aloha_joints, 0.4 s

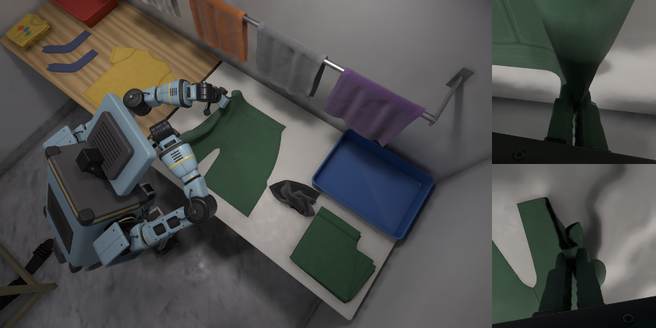R joints 149 22 -76 102 -67 94 -110, 450 -18 174, 3 19 -98, -28 94 17, 7. L joints 139 2 -89 42 71 -75 47, 792 70 97, 54 5 -84, -9 100 0, 5. Torso joints 210. Base. Camera 444 -631 1267, 17 31 -94, 80 -59 -5
[2.418, 0.033, -1.547, 0.729, 1.244, -1.316, 0.821, 0.04, 2.604, 0.378, -1.334, 1.788, -1.172, 1.649, -1.917, 0.06, 0.210, 0.000, 0.000, 0.000]

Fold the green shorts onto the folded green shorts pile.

[2.418, 0.029, -1.547, 0.724, 1.244, -1.315, 0.819, 0.06, 2.602, 0.384, -1.332, 1.791, -1.173, 1.647, -1.919, 0.06, 0.210, 0.006, -0.023, 0.000]
